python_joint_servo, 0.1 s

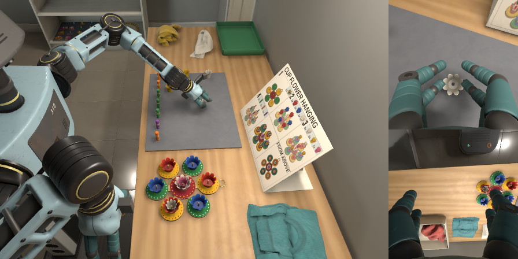R joints 156 66 -119 110 -55 112 134, 352 -300 363, 0 0 -100, 0 100 0, 112, tips 19 -66 131, 19 66 131, -19 66 131, -19 -66 131. L joints 101 66 -123 101 -134 51 -9, 584 399 53, 59 25 -77, 39 -92 0, 23, tips 19 20 130, 19 -19 130, -19 -22 131, -19 22 131. Torso joints 649. Base. Camera 491 -485 881, 4 65 -76, 100 -2 3
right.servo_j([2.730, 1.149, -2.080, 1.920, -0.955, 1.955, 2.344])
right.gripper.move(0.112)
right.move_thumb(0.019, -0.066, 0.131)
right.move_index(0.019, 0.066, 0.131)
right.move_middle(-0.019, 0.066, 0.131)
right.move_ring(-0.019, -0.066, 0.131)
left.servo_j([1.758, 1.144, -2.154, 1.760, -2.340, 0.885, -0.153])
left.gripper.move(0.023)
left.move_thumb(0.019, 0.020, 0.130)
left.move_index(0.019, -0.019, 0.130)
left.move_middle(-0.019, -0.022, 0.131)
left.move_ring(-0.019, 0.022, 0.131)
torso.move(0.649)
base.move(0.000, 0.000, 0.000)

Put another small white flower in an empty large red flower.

left.servo_j([1.767, 1.148, -2.151, 1.766, -2.331, 0.893, -0.161])
left.gripper.move(0.009)
left.move_thumb(0.019, 0.015, 0.128)
left.move_index(0.019, -0.010, 0.127)
left.move_middle(-0.019, -0.010, 0.127)
left.move_ring(-0.019, 0.010, 0.127)
